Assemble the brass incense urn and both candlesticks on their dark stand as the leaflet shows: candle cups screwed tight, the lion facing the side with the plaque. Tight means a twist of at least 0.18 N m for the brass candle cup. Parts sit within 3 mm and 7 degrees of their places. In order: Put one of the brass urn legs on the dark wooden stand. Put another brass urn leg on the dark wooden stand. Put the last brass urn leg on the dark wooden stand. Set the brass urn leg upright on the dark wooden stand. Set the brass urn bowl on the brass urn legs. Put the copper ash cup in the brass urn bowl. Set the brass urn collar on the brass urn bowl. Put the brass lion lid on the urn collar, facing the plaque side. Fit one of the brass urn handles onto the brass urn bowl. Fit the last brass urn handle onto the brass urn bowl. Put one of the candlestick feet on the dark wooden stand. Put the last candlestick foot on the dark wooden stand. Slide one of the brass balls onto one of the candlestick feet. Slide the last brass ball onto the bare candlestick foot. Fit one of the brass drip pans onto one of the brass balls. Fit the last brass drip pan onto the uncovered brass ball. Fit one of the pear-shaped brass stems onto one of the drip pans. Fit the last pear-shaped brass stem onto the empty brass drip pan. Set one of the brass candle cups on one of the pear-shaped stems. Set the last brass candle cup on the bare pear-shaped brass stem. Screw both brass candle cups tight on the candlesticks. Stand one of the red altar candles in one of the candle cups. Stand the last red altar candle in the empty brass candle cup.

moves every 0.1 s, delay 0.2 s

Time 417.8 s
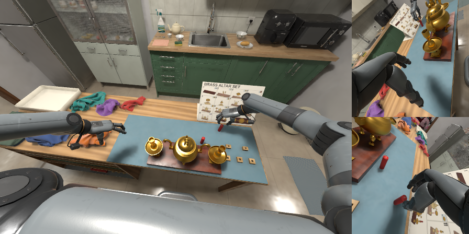C553 R581663362500600500406500535037t517520623i526574625m506574625r487540567e606569282 L417640322500600499421500439096t516513622i529394623m506394625r487460566e377526253

hold
hold
R500503500
R500508500
R500514500
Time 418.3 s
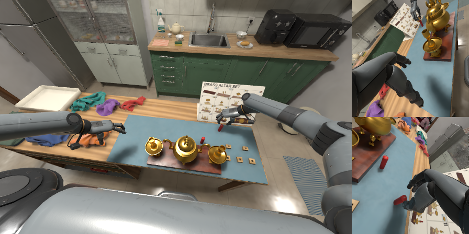C553 R581664363500600500406500535037t517520623i526574625m506574625r487540567e606569282 L417640322500600500421500439096t516513622i529394623m506394625r487460566e377526253

R500518500500501500500
R499519500
R500518500t500503500i500497500m500497500
R500514499t500505500i499494500m500495500
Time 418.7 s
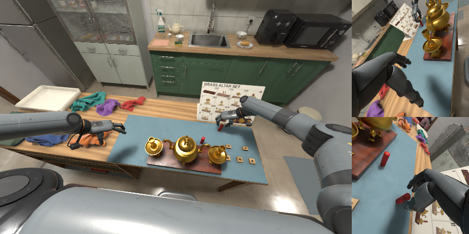C553 R581670363500600500407500536037t517520623i526574625m506574625r487540567e602574283 L417640322500600500421500439096t516513622i529394623m506394625r487460566e377526253

R500509499m500495500
Rt500504500i499494500m500495500
Rt500503500i499494500m500495500
Rt500503500i499494500m500495500
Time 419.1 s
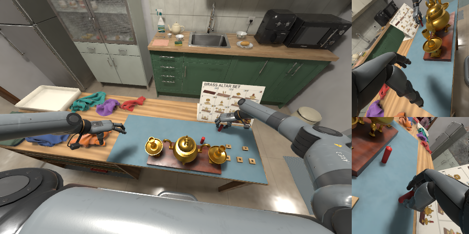C553 R581675362500600500407500536025t517526623i525567625m506567625r487540567e600577284 L417640322500600500421500439096t516513622i529394623m506394625r487460566e377526253

Rt500504500i499494500m500494500
Rt500504500i499494500m500494500
Rt500504500i499493500m500494500
Rt500502499i500498499m500499499
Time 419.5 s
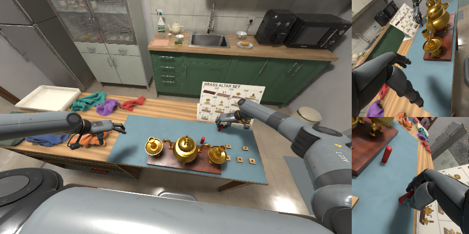C553 R581675362500600500407500536016t517528624i525560625m506561625r487540567e600577284 L417640322500600500421500439096t516513622i529394623m506394625r487460566e377526253

Rt500507498i500497498m500498498r500500499
Rt501511497i500496498m500497498r500500497
Rt501511497m500496498
R500500500i500494498m500495498r500500497
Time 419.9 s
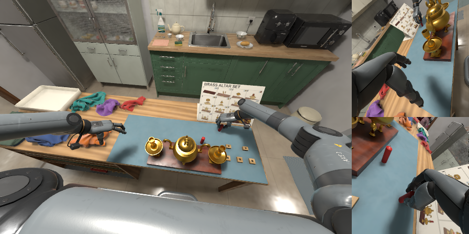C553 R581675362500600500407500536015t517529623i525559625m506561625r487540565e600577284 L417640322500600500421500439096t516513622i529394623m506394625r487460566e377526253

Rr500500497
Rr500500497
Rt501510498r500500497
hold
